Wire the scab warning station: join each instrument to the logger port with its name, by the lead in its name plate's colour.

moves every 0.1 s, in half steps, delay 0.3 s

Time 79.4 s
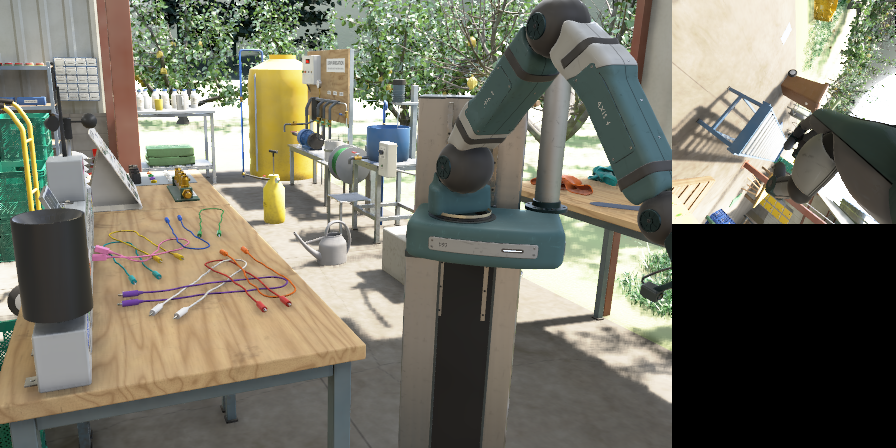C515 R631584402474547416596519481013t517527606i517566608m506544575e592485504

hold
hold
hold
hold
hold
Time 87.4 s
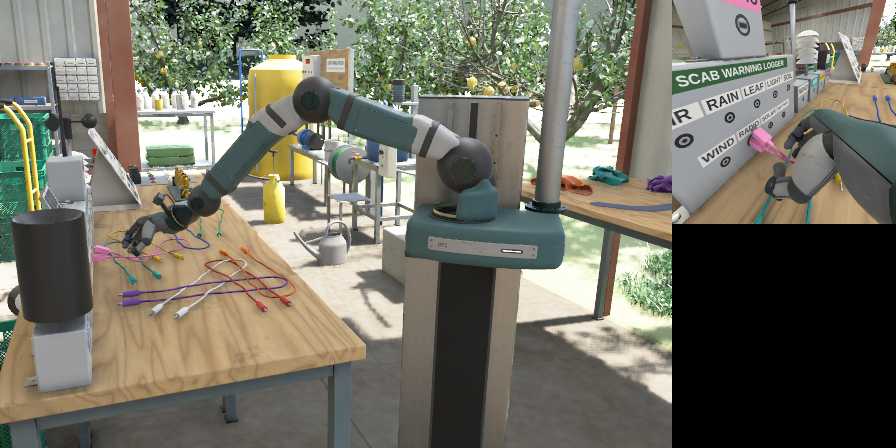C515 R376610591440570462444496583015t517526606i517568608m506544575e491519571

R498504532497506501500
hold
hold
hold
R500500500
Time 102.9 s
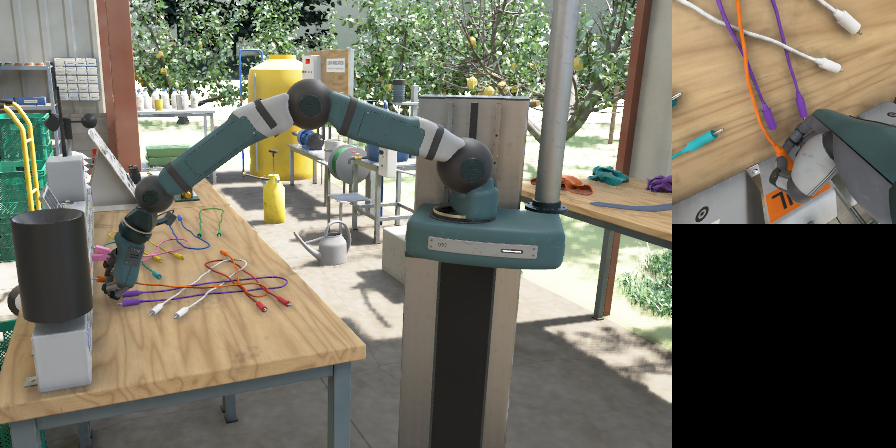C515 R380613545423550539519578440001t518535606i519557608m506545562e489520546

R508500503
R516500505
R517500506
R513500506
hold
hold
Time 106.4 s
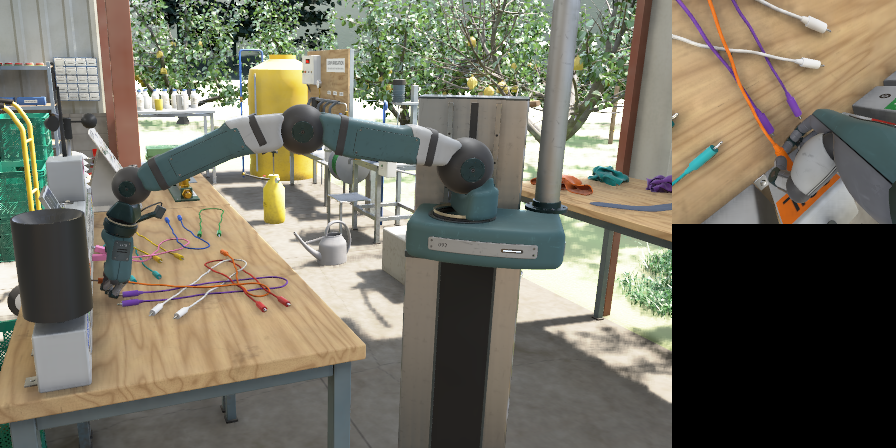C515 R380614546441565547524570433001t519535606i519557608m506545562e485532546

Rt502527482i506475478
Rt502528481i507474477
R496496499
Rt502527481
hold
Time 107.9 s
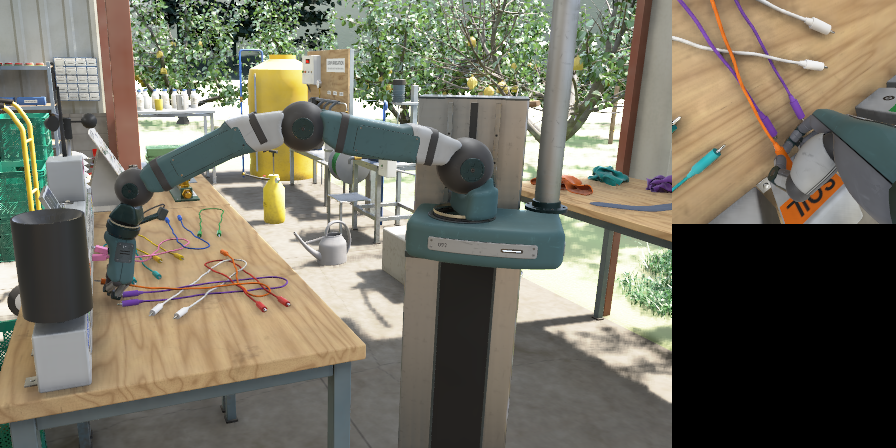C515 R381615547441565547524570433001t520536606i519557608m506546561e486530547

Rt500514492i504484488m500500502
Rt500517490i504482486
R495498497t501520488i505480484
Rt501523485i506478481
Rt501525483i506476479
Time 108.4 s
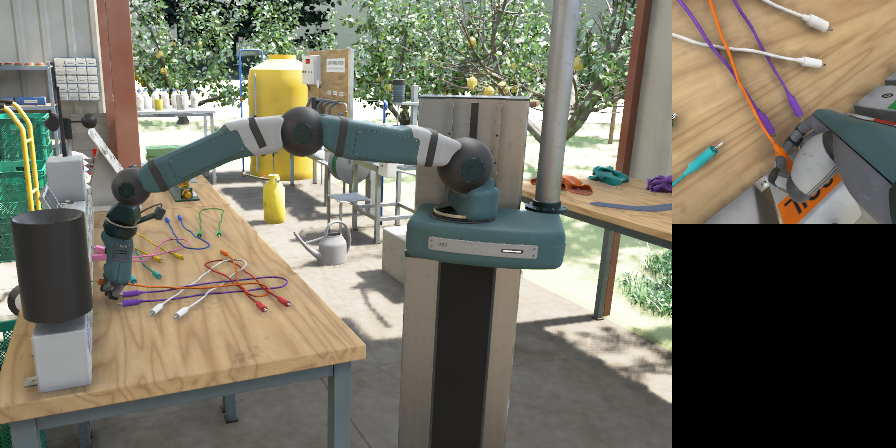C515 R380615546441566547524570433001t519535606i519556608m507545561e485533546

Rt502528480i507474476
hold
hold
Rt501527481
hold
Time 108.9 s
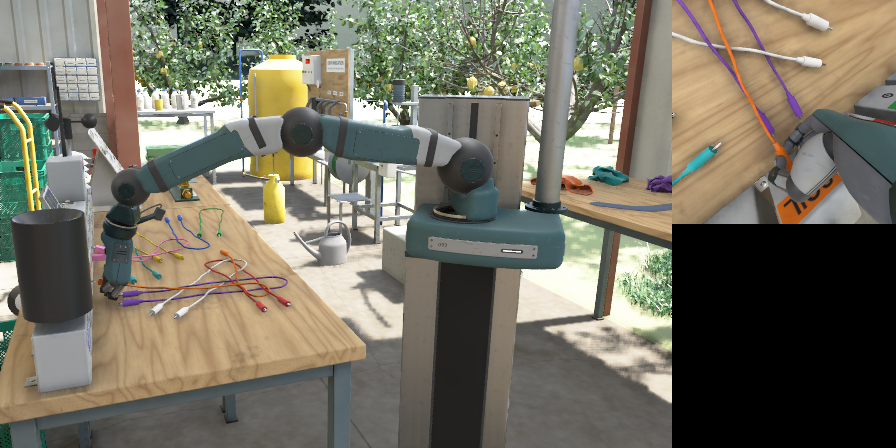C515 R380615546441565547524570433000t520536606i519556607m506545563e485533546

hold
R494494498
R491492496
R487492494
R485492493
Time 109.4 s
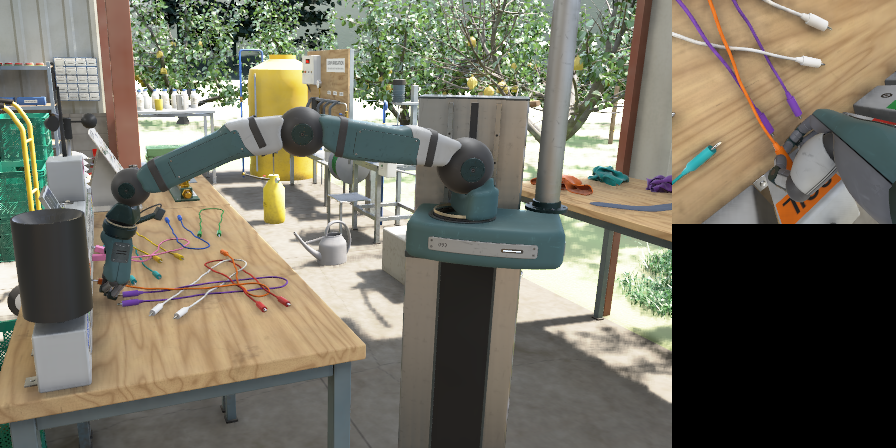C515 R380615546441565547524570433000t520536606i519557608m506545563e485533546

R484494495
R484494495t501527479i506474479
R488498497
R486498496500498500500
R489502495i507473477
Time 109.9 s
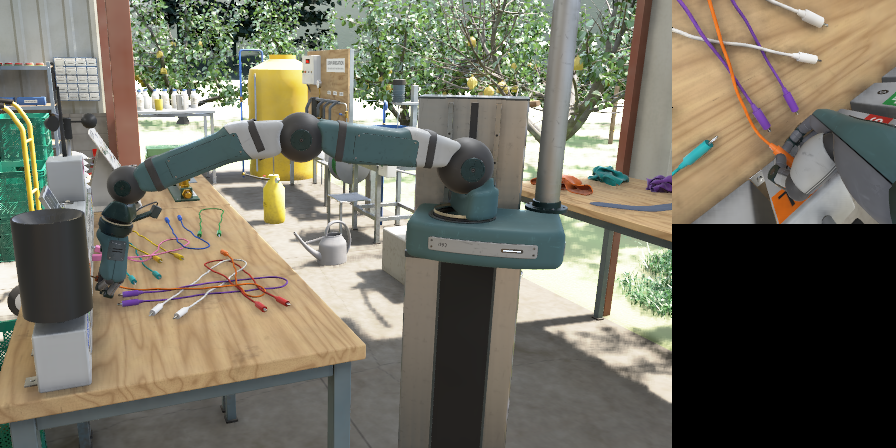C515 R378614545441565547524570433000t521537605i519557608m506545563e485536546

R491500496
hold
hold
hold
hold
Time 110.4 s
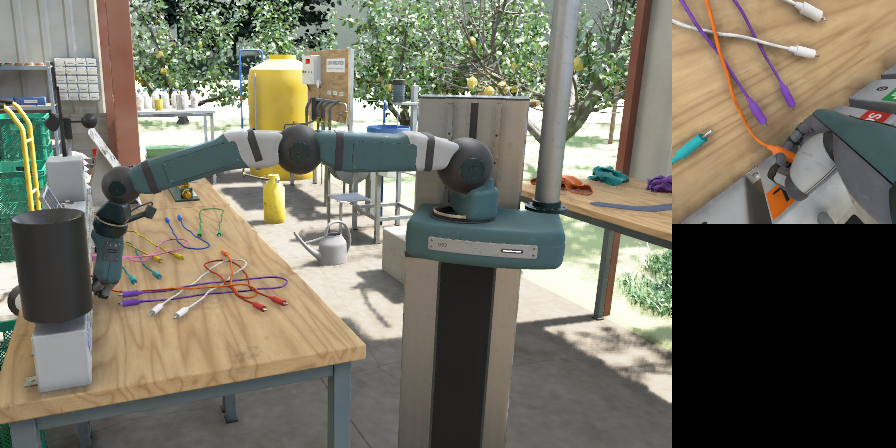C515 R375613544440565546525570433000t522538605i518557608m506545563e484542545

hold
Rt500525481i507473476
hold
hold
hold
hold
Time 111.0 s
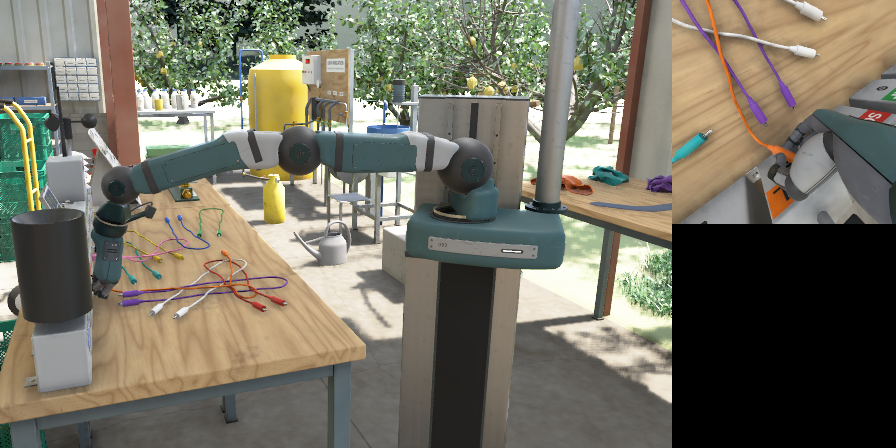C515 R375613544440565546525570433000t522538605i518557608m506545563e484542545

R507500500
R516500501
R513498499
R503498495t500524482i507474477
R496498495t499521486i506476481m500500499
R494498498t499517489i505479484m500501497
R496498502t498514492i504482487
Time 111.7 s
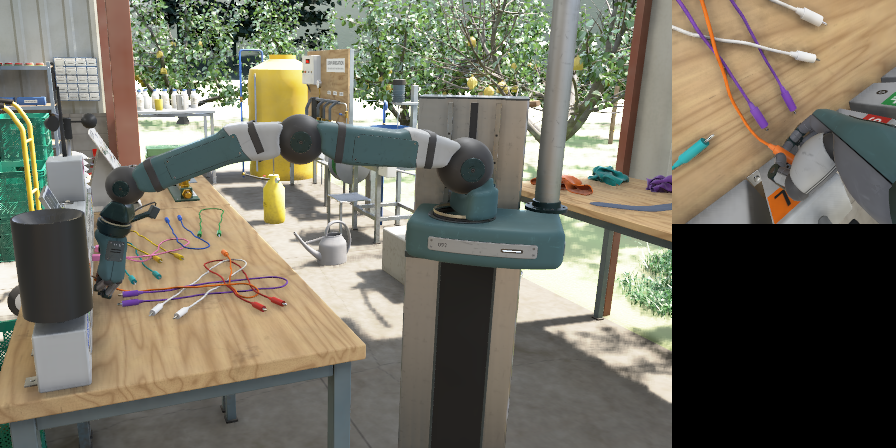C515 R377613544440565546525570433000t522538605i518557608m506545563e484536545

R495500504t498511494i504485490m500500499
R496502502i503486490m500499501
R496506499
R498504496
R499502494t500515492i503485490m500500501
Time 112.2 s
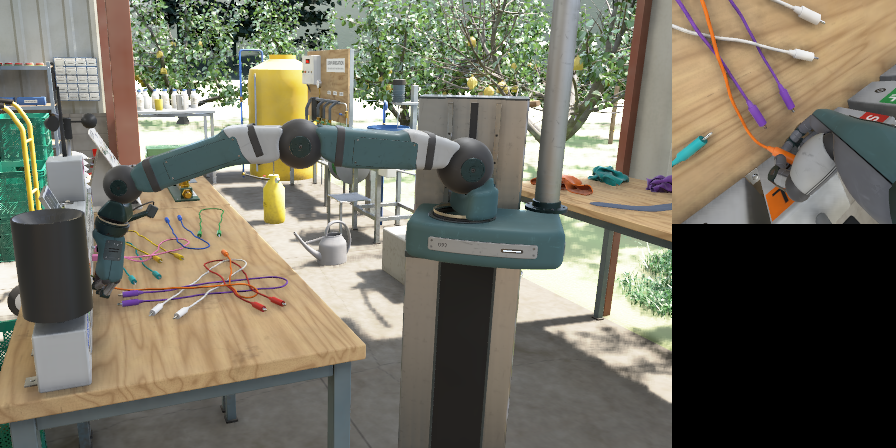C515 R376613544440565546525570433001t520536606i518557608m507546560e484539545

Rt500518490i503482488
R497496498t501521487i504480485m500500501
Rt502524485i505478483
R496498499t503526482i506476480
Rt503528479i507474477
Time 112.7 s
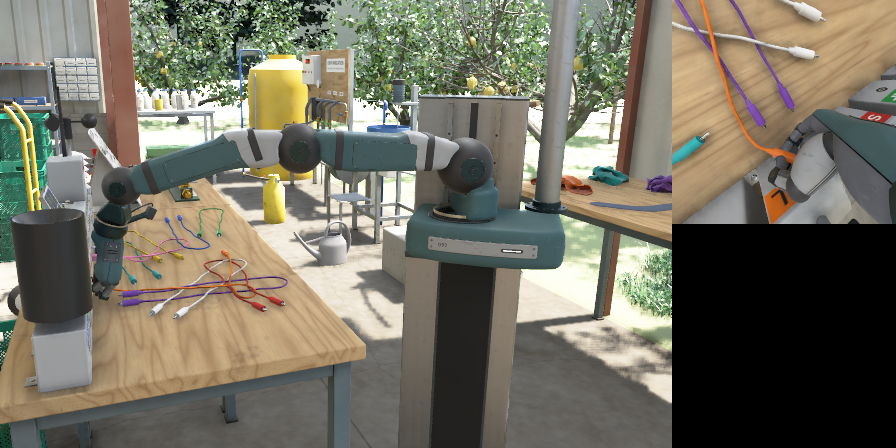C515 R376614543440565546525570433001t519535606i519556608m507545562e484541545

Rt503528480i507474477
hold
hold
R507498500
R519496500
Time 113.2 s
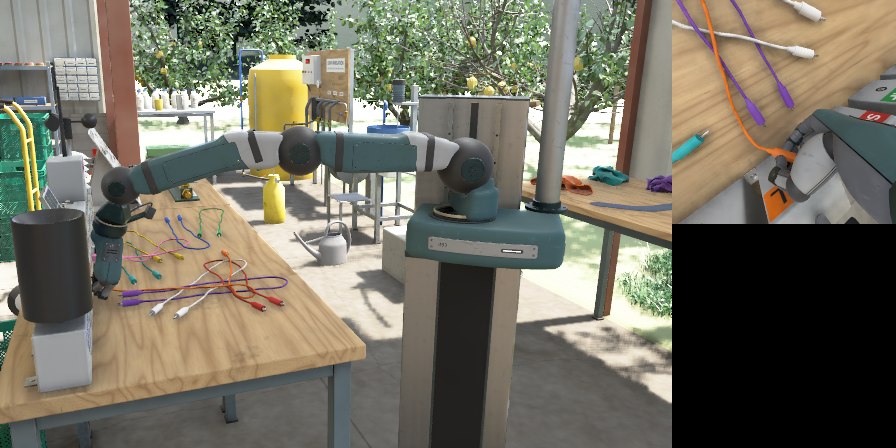C515 R376614543440565546525570433000t520536606i518557608m506545562e484542545

R516496498
R503498495501500498500t503526482i507475479
R495498497t502522485i506477482m500500499
R493496500t502519488i505480485m500501498
R495496504t501515491i504483488
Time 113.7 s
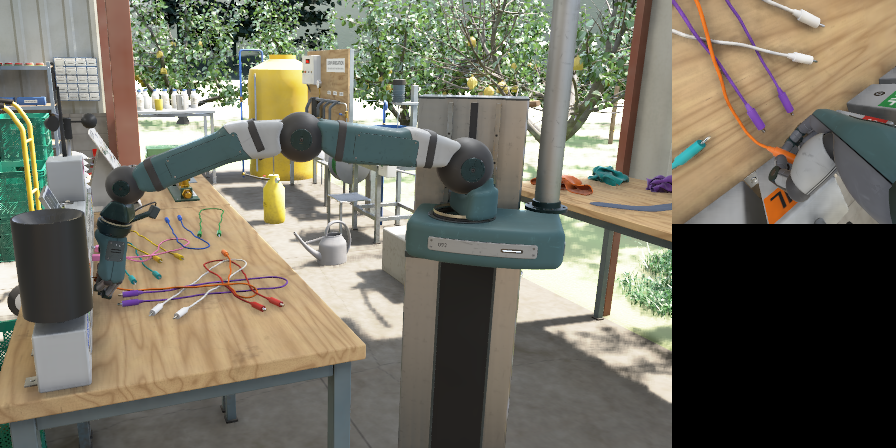C515 R378613543440565546525570433000t520536606i519557608m507545562e485535545

R495500504t500512493i503486491
R494504501m500499501
R496506499
R498504496500500500500
R499502494
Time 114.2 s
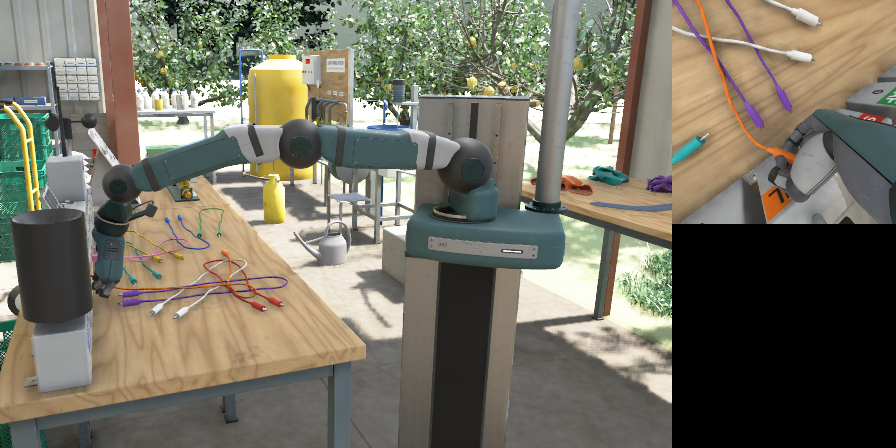C515 R377613543440566546525570433001t520535606i519557608m507546560e484539545

R499498494t501517491i503484489m500500501
Rt502520489i504482487
R496496499t502522486i505479484
Rt502525484i505477481
Rt503527481i506475479
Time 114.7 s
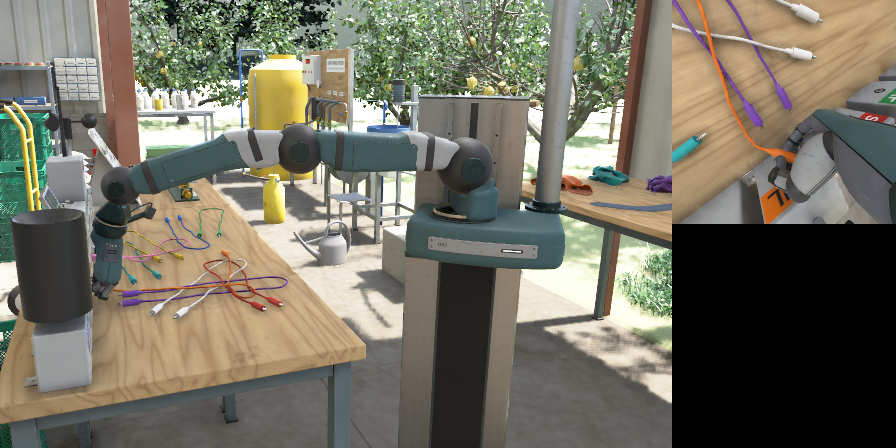C515 R376614542440566546525570433001t520535606i519556608m506545561e484541544

Rt503528480i507474477
hold
hold
R502500501
R508500503
